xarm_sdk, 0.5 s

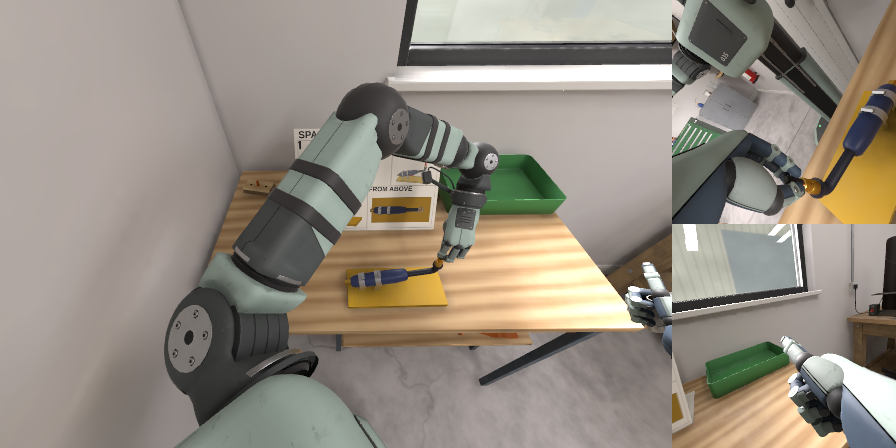R 597 -63 1070, 9 86 -51, 100 -6 7, 0, tips 55 80 67, 19 34 50, 5 31 48, -10 29 45. L 497 176 1010, 2 0 -100, 80 60 1, 3, tips 12 -29 104, 20 -44 105, 5 -46 106, -8 -34 55. Base. Head 52 49. Camera 105 61 1488, 41 52 -75, 78 -62 0
right.set_servo_cartesian([596.6, -63.0, 1070.2, 172.0, -59.0, 93.2])
right.set_gripper_position(0)
right.move_thumb(54.7, 80.0, 67.4)
right.move_index(19.2, 33.8, 49.7)
right.move_middle(4.5, 30.7, 48.1)
right.move_ring(-9.7, 28.6, 44.9)
left.set_servo_cartesian([497.1, 176.1, 1009.5, 179.2, 0.7, 126.5])
left.set_gripper_position(33)
left.move_thumb(12.5, -29.3, 104.1)
left.move_index(19.7, -44.1, 104.9)
left.move_middle(5.5, -45.8, 105.9)
left.move_ring(-8.3, -33.7, 55.2)
base.move(0.0, 0.0, 0.0)
head.move(51.6, 48.6)

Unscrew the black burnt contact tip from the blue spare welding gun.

right.set_servo_cartesian([596.4, -63.5, 1070.3, 172.0, -58.9, 93.2])
right.move_thumb(54.1, 80.3, 67.5)
right.move_index(19.6, 37.4, 47.2)
right.move_middle(4.4, 35.5, 45.0)
right.move_ring(-9.9, 31.0, 41.5)
left.set_servo_cartesian([497.8, 178.0, 1009.9, 180.1, 1.0, 186.3])
left.set_gripper_position(0)
left.move_thumb(13.6, -39.1, 101.0)
left.move_index(18.8, -40.2, 102.8)
left.move_middle(4.9, -36.6, 102.1)
left.move_ring(-8.3, -33.7, 50.6)
base.move(0.1, 0.0, 0.0)
